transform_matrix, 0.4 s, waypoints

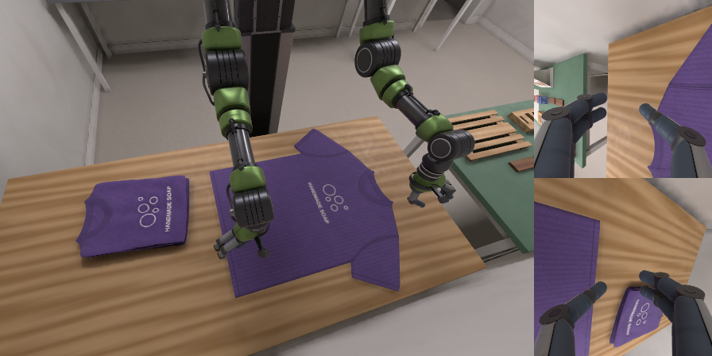R 691 -315 979, 8 -52 -85, 24 -82 53, 44, tips 0 -31 145, 12 30 147, -12 30 147. L 723 332 1010, 31 56 -77, -7 -80 -60, 44, tips 0 31 146, 12 -30 147, -12 -30 147. Base. Camera 892 -325 1663, -49 22 -84, 29 95 8
right matrix: 0.968 0.238 0.085 0.691 0.247 -0.816 -0.522 -0.315 -0.055 0.526 -0.849 0.979; gripper: 0.044; thumb: 0.000 -0.031 0.145; index: 0.012 0.030 0.147; middle: -0.012 0.030 0.147
left matrix: 0.949 -0.073 0.307 0.723 -0.241 -0.796 0.556 0.332 0.203 -0.601 -0.773 1.010; gripper: 0.044; thumb: 0.000 0.031 0.146; index: 0.012 -0.030 0.147; middle: -0.012 -0.030 0.147
base: 0.000 0.000 0.000

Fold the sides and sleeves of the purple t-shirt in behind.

right matrix: 0.971 -0.236 -0.034 0.682 -0.218 -0.825 -0.521 -0.332 0.095 0.514 -0.853 0.975; gripper: 0.045; index: 0.012 0.031 0.147; middle: -0.012 0.031 0.147
left matrix: 0.929 0.349 0.127 0.702 0.228 -0.806 0.547 0.344 0.293 -0.479 -0.828 0.999; gripper: 0.045; thumb: 0.000 0.032 0.146
